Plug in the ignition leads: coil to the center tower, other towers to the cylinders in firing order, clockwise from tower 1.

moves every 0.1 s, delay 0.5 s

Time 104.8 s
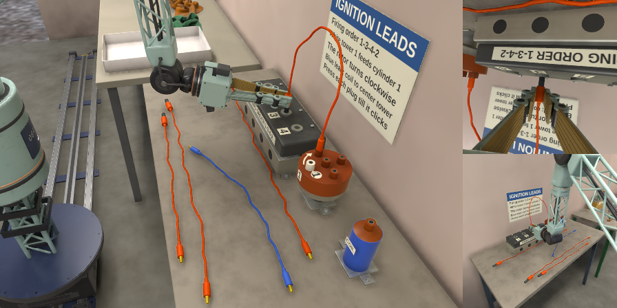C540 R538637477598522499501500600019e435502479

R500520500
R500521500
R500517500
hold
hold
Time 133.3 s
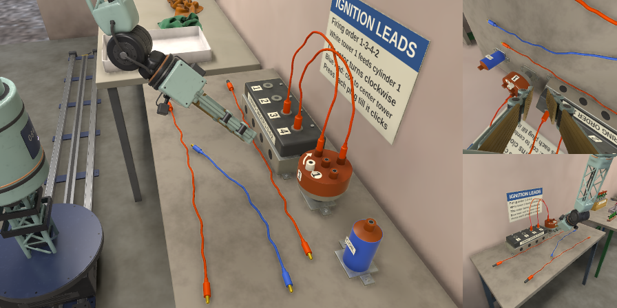C540 R508637435576564491471546584035e402472455

R503503462488491512500
R505502463488491512500
R508502463489491512500
R511501463490490512500
R515500462490489512500
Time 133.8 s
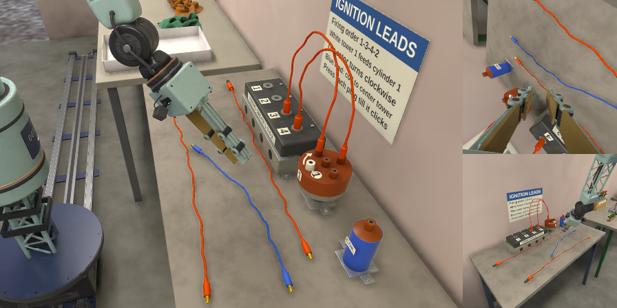C540 R503638414561578484446555564034e397470449

R518500461491489512500
R520500464490489511500
R522502467490488511500
R522502468490488511500
R523504468491488512500
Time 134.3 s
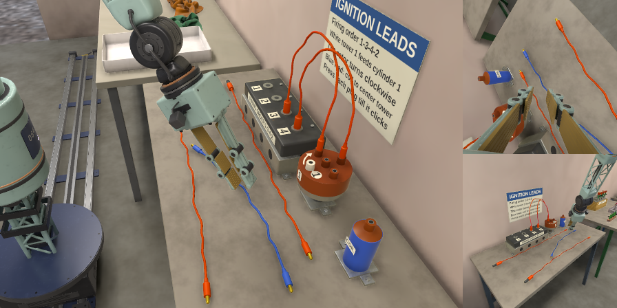C540 R505640395546586478424551541035e401474444

R523507469491488512500
R523509469491488511500
R521514471492488512500
R519518474493488512500
R515525479494489513500
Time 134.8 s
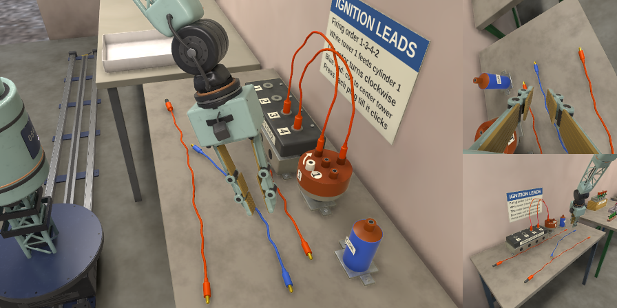C540 R516641377532591474408536515035e410485437

R509528485495491512500
R505525491496494507500
R502518495497497503500
R501508499
R501504500
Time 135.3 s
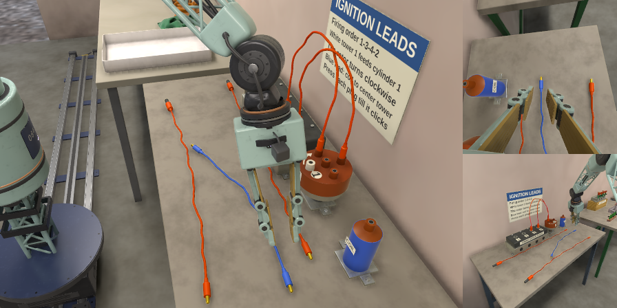C540 R527647362516594470401513490035e424503431

R500501500
hold
R500501501
R500506500
R501512498
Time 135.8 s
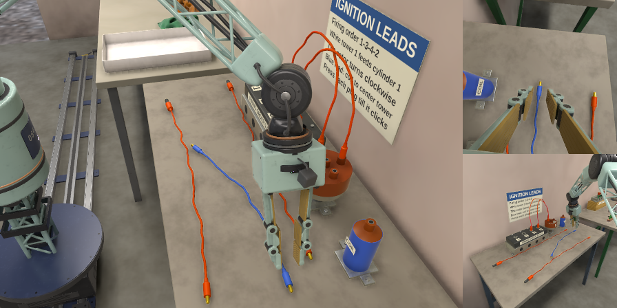C540 R529657358506594467402499480034e432517428

R501520497
R501524496
R501521497500501499500
R501516498500501499466
R500508499
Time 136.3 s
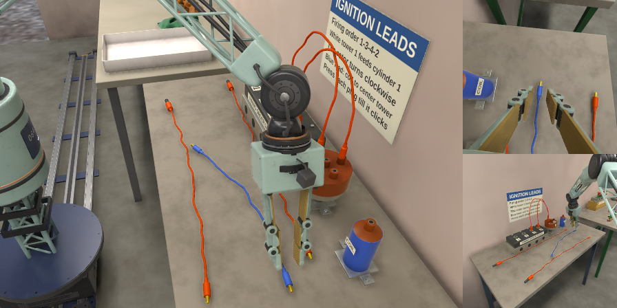C540 R529658358507594466402500480035e432517429

R500503499
hold
hold
hold
hold
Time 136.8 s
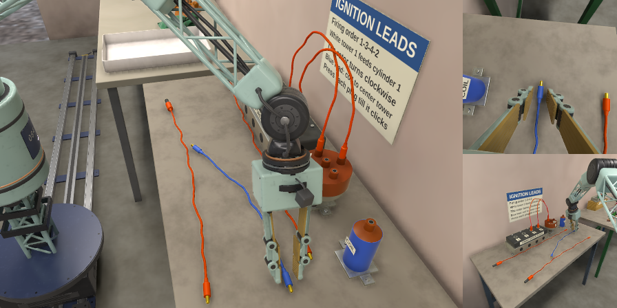C540 R530669356506594467402500482035e435524426

hold
hold
R500495500500501499500
R500488501500503497500
R500482501502507493500
